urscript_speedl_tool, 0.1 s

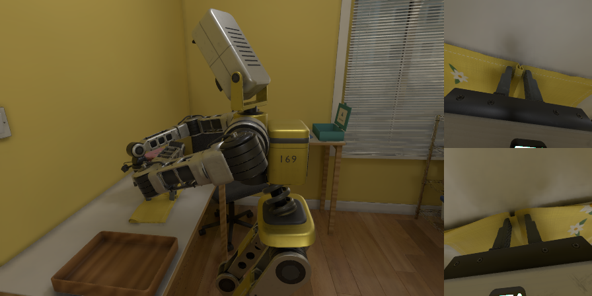R -326 487 956, 15 99 -1, 9 0 100, 26. L -224 486 949, -15 99 2, -9 0 -100, 24. Base. Camera 1302, -1 29 96, 100 4 0

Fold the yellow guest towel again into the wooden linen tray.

speedl(in_tool([0.000, 0.000, 0.000, 0.00, 0.00, 0.00]), a=5) # right
rq_move(194) # right
speedl(in_tool([-0.004, 0.002, 0.001, 0.00, 0.00, 0.00]), a=5) # left
rq_move(200) # left
set_base([0.000, 0.000, 0.00])
